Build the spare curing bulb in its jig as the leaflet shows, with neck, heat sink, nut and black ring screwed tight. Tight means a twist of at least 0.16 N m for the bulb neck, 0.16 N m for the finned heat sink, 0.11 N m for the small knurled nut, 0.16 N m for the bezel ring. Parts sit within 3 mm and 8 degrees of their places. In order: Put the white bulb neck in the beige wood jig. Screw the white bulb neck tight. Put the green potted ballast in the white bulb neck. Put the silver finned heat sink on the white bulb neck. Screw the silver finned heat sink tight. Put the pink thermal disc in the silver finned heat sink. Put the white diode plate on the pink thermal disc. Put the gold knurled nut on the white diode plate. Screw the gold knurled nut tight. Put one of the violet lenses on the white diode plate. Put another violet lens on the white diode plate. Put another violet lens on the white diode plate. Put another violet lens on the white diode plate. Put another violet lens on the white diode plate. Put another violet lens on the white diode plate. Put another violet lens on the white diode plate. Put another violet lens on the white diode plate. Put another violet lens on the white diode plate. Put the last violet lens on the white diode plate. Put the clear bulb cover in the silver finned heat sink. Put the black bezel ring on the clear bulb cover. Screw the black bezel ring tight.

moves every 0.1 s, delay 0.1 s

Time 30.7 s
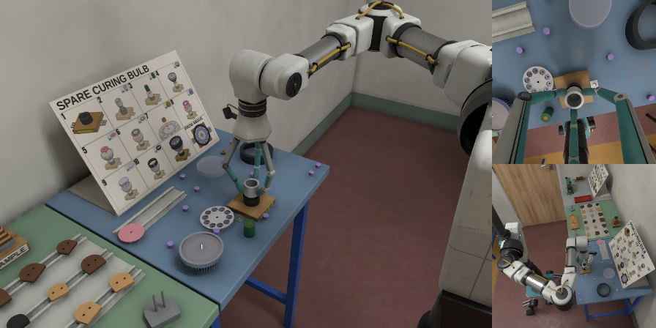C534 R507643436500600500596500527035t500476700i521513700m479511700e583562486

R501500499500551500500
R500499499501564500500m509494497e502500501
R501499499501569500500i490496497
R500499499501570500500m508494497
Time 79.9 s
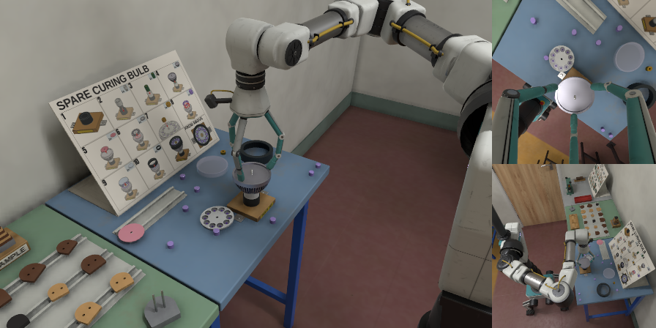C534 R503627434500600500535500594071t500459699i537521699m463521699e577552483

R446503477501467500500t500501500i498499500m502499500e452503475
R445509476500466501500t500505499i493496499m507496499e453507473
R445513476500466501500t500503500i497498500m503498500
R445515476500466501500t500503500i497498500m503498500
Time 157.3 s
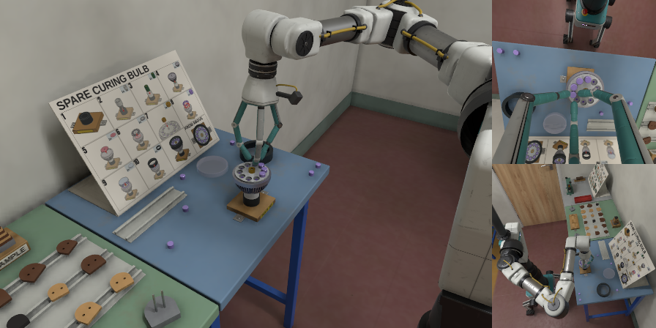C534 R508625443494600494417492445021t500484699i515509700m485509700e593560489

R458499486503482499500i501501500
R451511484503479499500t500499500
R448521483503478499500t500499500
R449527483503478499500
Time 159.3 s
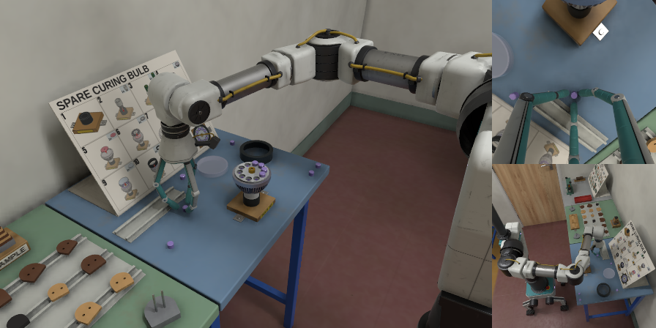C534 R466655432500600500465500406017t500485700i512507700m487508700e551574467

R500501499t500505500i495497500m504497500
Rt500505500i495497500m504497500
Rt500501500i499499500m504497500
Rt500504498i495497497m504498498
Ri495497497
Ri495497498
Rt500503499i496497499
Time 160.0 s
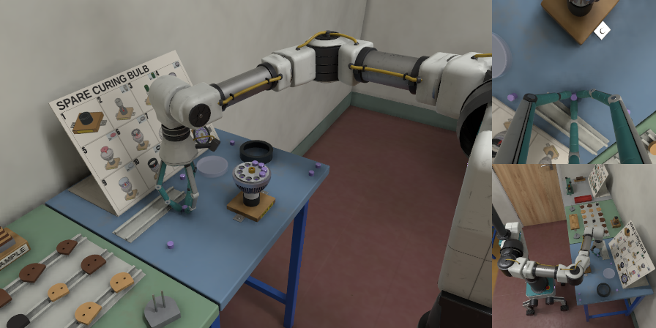C534 R466656432500600500465500406012t500488699i510507699m490506699e551574467

R501493499
R503483499
R510469502
R521457505e516477515
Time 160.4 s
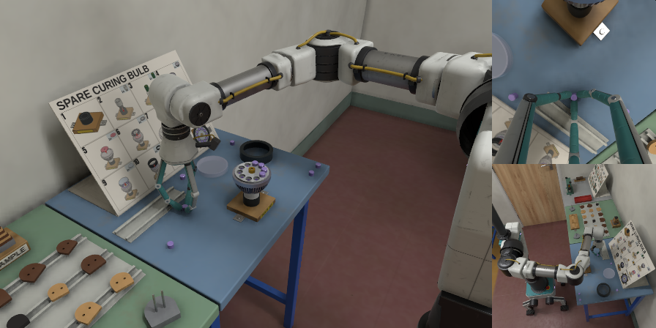C534 R467653432500600500465500406012t500488699i511507700m490506699e552572468

R533452510499501499500e526474522
R542452513498501499500
R549456515497501498500
R553461517
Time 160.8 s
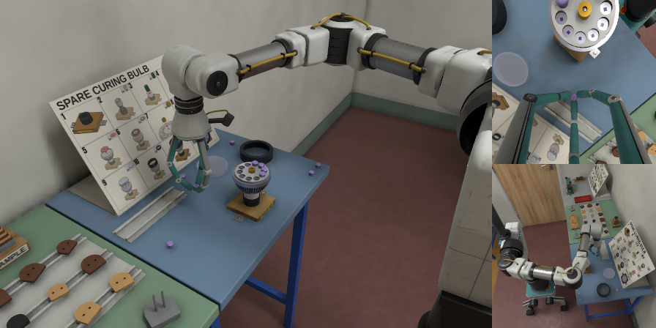C534 R480635436500600498464498407012t500488699i511507700m490506699e563564477

R555466517498501498500
R555472517498501498500
R548482514e545491519
R536495511e535498514
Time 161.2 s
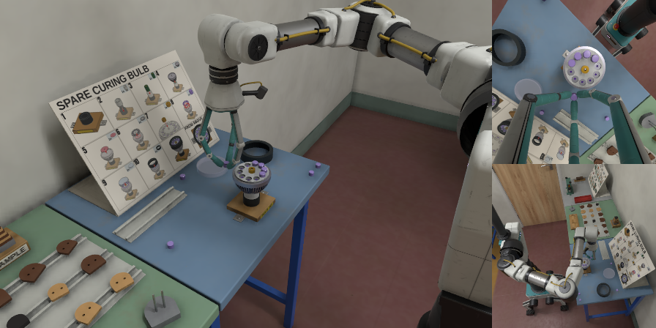C534 R497626441500600496463496407012t500488699i511507700m490506699e581560485

R522503505499500499500e522500508
R510504502e511503504
Re503503501
R500499498500500499500
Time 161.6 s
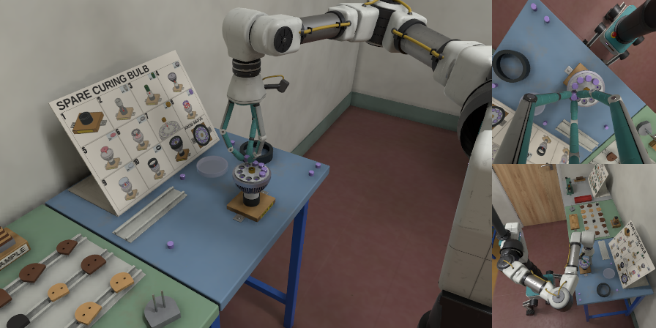C534 R505626443501600495463496407012t500488699i511507700m490506699e586560487

hold
R500499499
R501502499499500500500
R500507499498500499500
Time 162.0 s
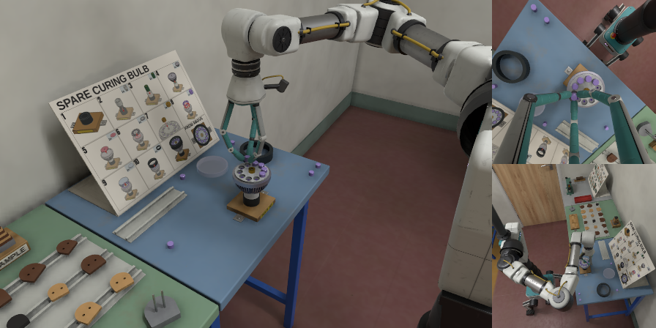C534 R505626443502600495463496407012t500488699i511507700m490506699e586560487

R500510498
R499509498498500499500
R500504498t500501500i498498499m502499500
Rt500499500i500500501m500500501
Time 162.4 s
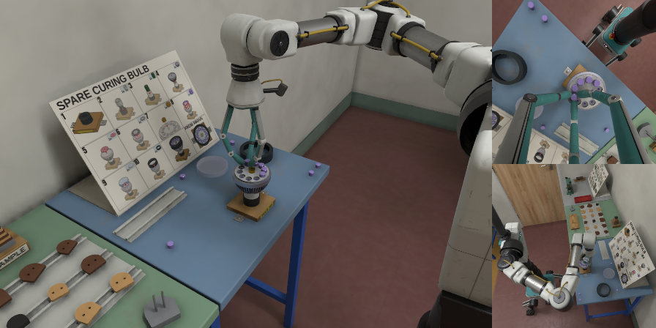C534 R505629443503600492463494407012t500488699i511506700m490506699e586562487

Ri501501500m499501500
Rt500498500i501501500m498501500
Rt500498500i502501499
Rm498501500
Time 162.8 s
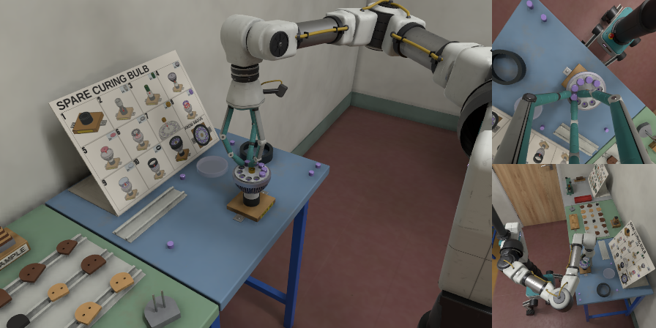C534 R505629443503600492463493407014t500487699i512507700m489507699e586562487

Rt500498500i502501500m498501500
Rt500498500m498501500
Rm498501500
Ri502501501
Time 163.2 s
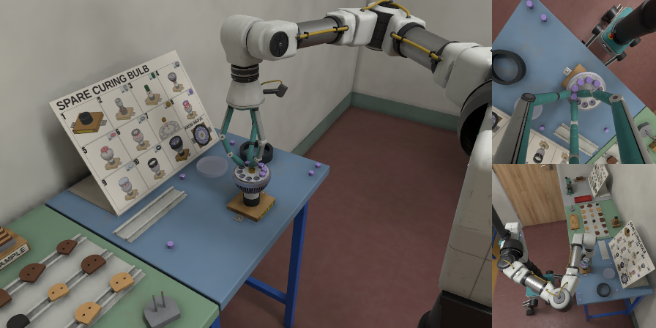C534 R505630443503600492463493407017t500484699i512507699m487508699e586562487

Rt500501500
Ri502502501
hold
Rm500499500
R500494499i503502501
R499485499501499500500
R491480503501496501500t500496500i507504500m498502500
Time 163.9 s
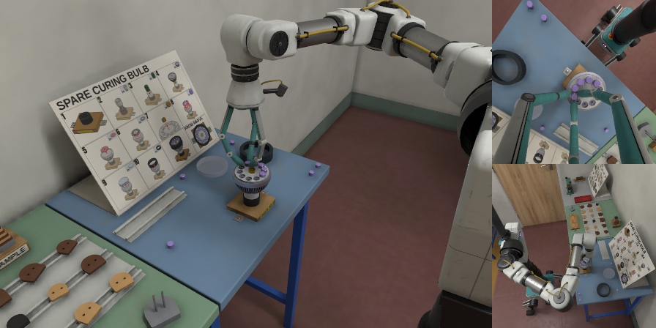C534 R505628443503600492463493407019t500485699i515509700m486508699e586562487

R479484508501491501500i503501499
R465497514501486502500i501500499m498502500e476500491
R455511518502482502500e470505488
R451521520503480502500i499499500m499500500e467510486
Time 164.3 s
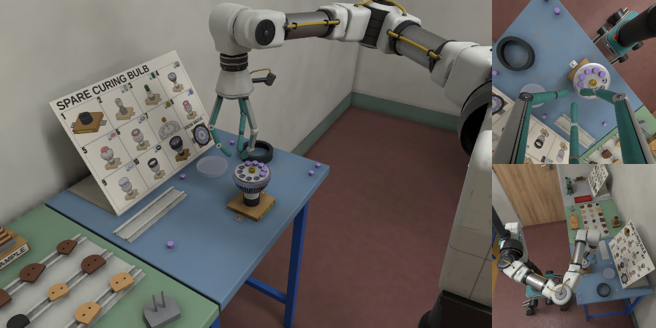C534 R492627449502600494480494402026t500481699i517510700m484510699e579561485

R451527520503479502500i499499500e466513484
R451531520503479502500
R452533520503480503500
R453533520503480503500
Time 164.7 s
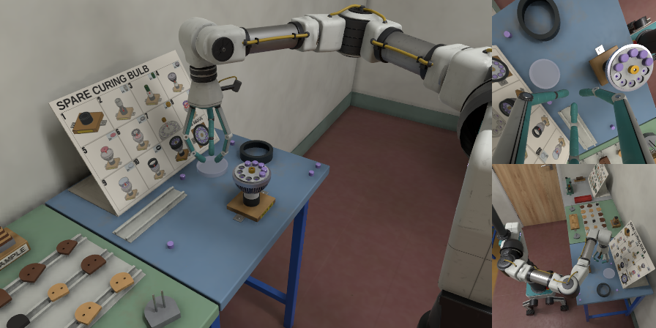C534 R477636456502600496502496400025t500481699i517509699m484510699e566565478

R455533519503481503500
R461530517503483502500
R469525512503487502500
R480516508502492502500
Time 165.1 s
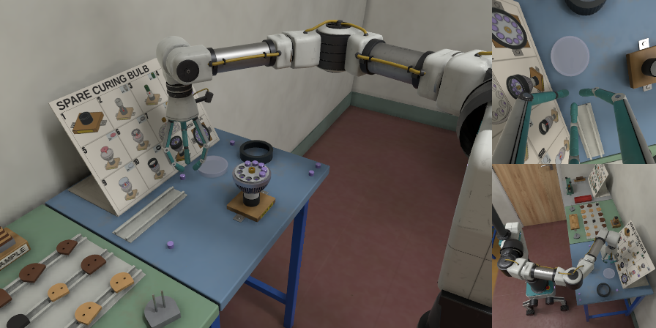C534 R463647463501600499522499403025t500481699i517509699m484510699e555571471

R490507503501496501500
R497502501
hold
R501499499501500501500
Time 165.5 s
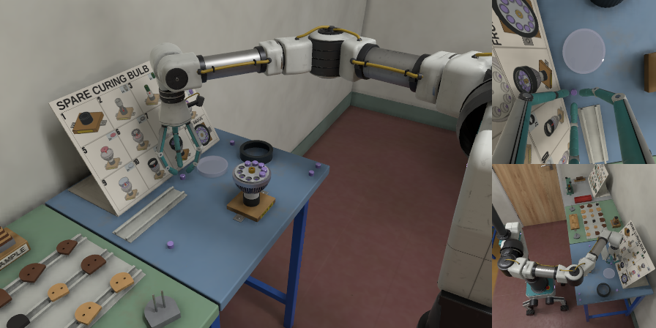C534 R460650464501600499526499403025t500481699i517509699m484510699e552572469

hold
hold
hold
R500504499
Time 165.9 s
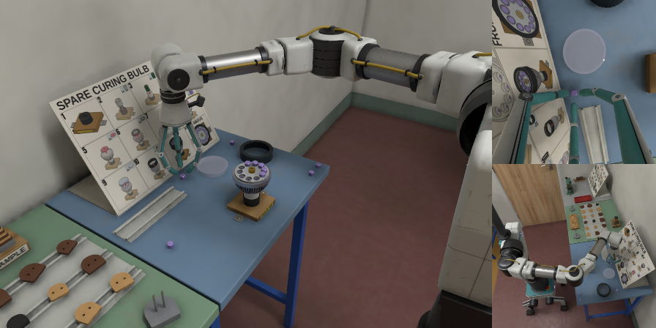C534 R460650464500600500526500403025t500481699i517509699m484510699e553572469

R501509499e497503498
R501514499
R501514499t500502500i498499500m502499500
R500510499t500504500i496498500m504498500
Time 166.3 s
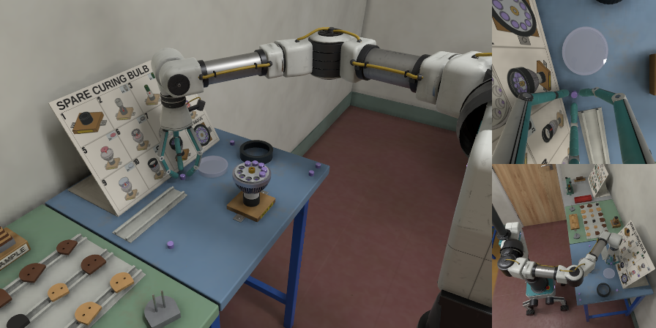C534 R460654464500600500526500403024t500482699i516509699m484509699e553574469

R500506499i496498500
Rt500504500i496498500m504498500
Rt500504500i496498500m504498500
Rt500504500i496498500m503498500
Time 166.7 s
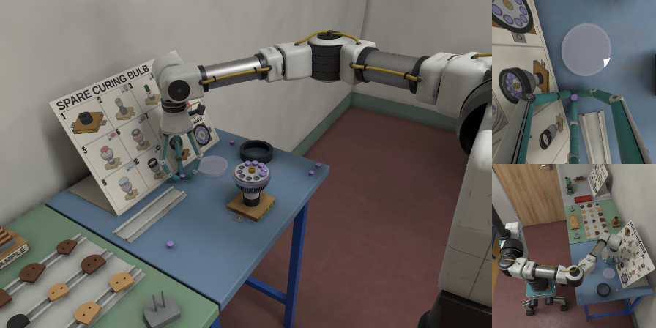C534 R460656464500600500526500403013t500487699i511507700m489507699e553575469

Rt500500501i499500500m504497500
Rt500502499i496498498m503498498
R501497498m503498498
R504489497m502499499
R510478494i497498499
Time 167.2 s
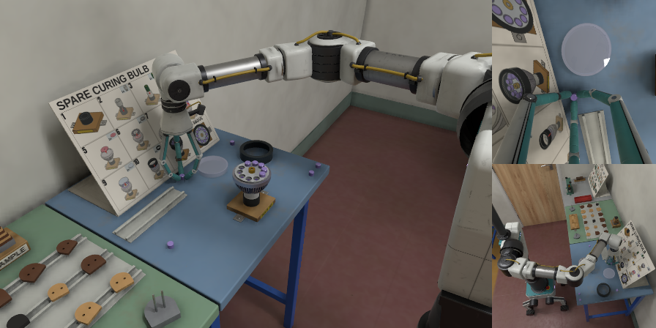C534 R460655464500600500526500403012t500487699i511506699m489506699e553574469

R522467487500500499500
R535461479499500499500m503498499e525481521
R545459474499500498500
R551461471
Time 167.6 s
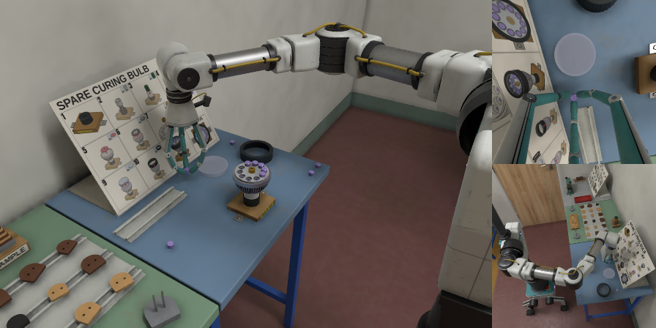C534 R468645459500600500526500403012t500487699i511506699m489506699e561568476

R553463469498501497500
R554465468
R553468469498501497500e529486515
R551472470e528484513
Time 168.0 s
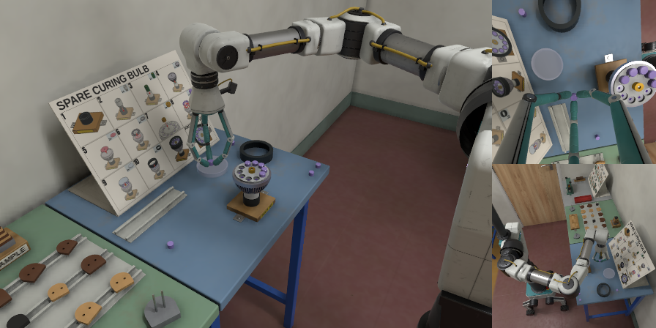C534 R487632449502600498525498403012t500487699i511506699m489506699e573563482

R541480476499500497500e521489509
R530489482e514496506
R516496489499500498500e507500503
hold
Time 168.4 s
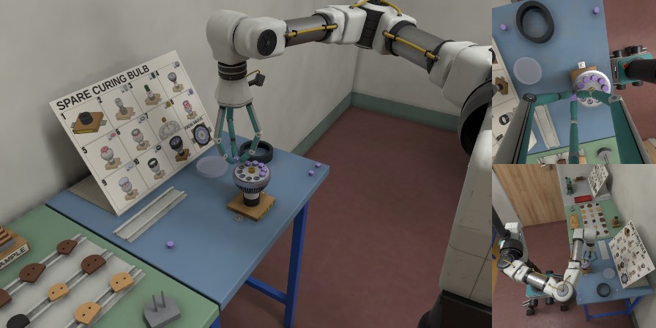C534 R501626441504600498525497403012t500487699i511506699m489506699e579560485

hold
hold
hold
R501505499499500501500i498497500m504499499
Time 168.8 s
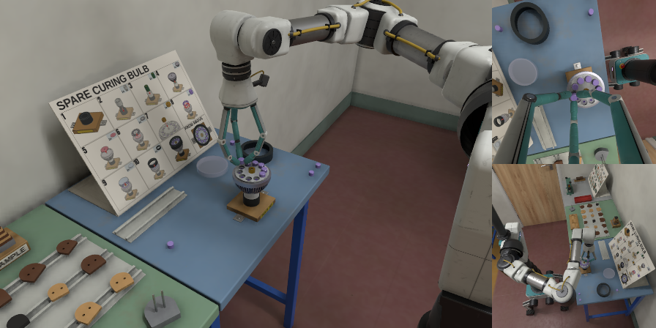C534 R501626440504600497525496403012t500487699i511506699m489506699e579560485

R502509499498500502500
R502510499
R501506499t500501500i497499499m502499499
Ri499500499m500499500
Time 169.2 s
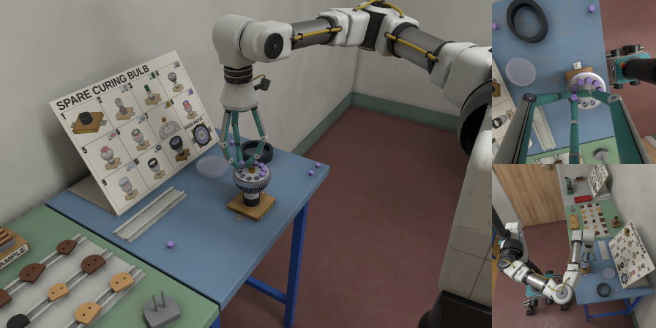C534 R501629441502600495525495403012t500487699i512506700m490507699e581562486

Rt500499500i500501500m499500500
Rt500499500i501501500m498501500
Rt500498500i502501500m498501500
hold
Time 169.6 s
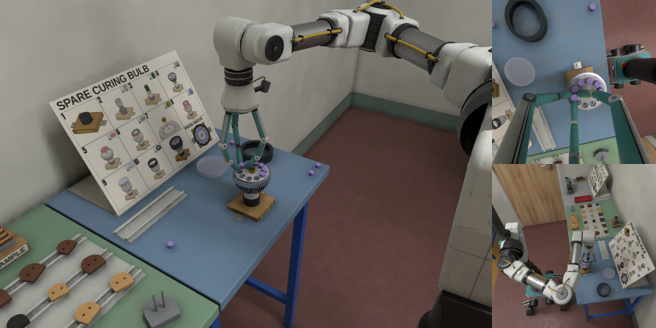C534 R501630440502600495525495403015t500486699i512507700m488507699e581562486

hold
hold
R499489497
R496480494500498500500t500498500i502501500m498501500
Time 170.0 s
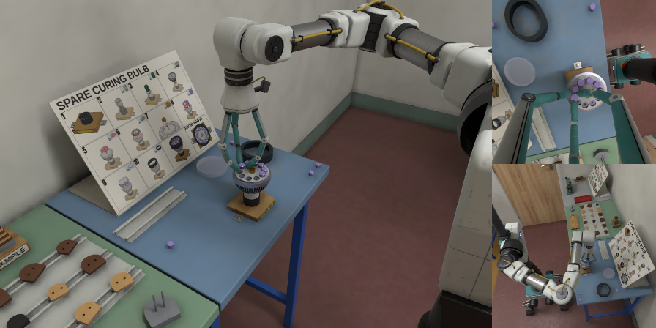C534 R501628440502600495525495403017t500485699i514507700m488508699e581562486

R486480483500493501500t500497500i504502500m497502500
R475491471501487501500t500497500i503502500m497502500
R465506461501483501500m498501500e457502479
R459517456501481501500e452507474
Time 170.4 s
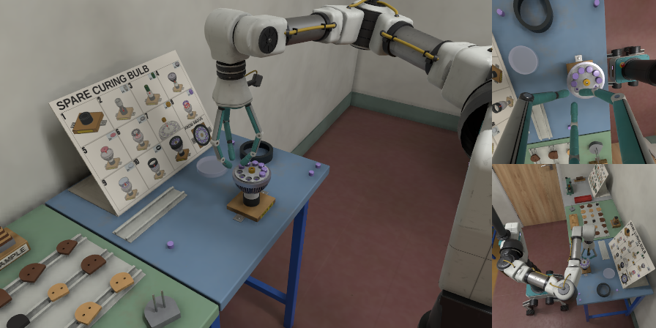C534 R494625433502600496537495407024t500482699i517509700m484510699e571560481

R458524455501480502500m499500500e454511472
R458528454501480502500e454515468
R459531456502480502500e456517466
R460533456502481502500e458518464
